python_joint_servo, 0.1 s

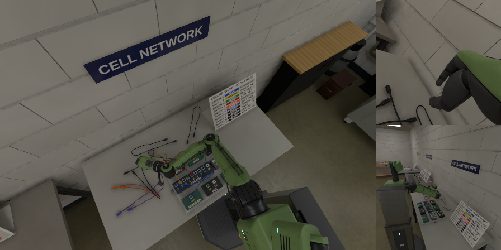R joints -7 63 111 -64 67, 506 -525 1034, 31 -39 -87, 72 -49 48, 14, tips 15 26 124, 15 68 125, 6 44 75, -10 40 66. Torso joints 770. Base. Camera 343 -210 2116, -16 -39 -91, -94 33 2
arm.servo_j([-0.125, 1.102, 1.932, -1.118, 1.163])
arm.gripper.move(0.014)
arm.move_thumb(0.015, 0.026, 0.124)
arm.move_index(0.015, 0.068, 0.125)
arm.move_middle(0.006, 0.044, 0.075)
arm.move_ring(-0.010, 0.040, 0.066)
torso.move(0.770)
base.move(0.000, 0.000, 0.000)

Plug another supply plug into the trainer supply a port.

arm.servo_j([-0.150, 1.131, 1.945, -1.119, 1.202])
arm.gripper.move(0.015)
base.move(0.015, 0.000, 0.000)
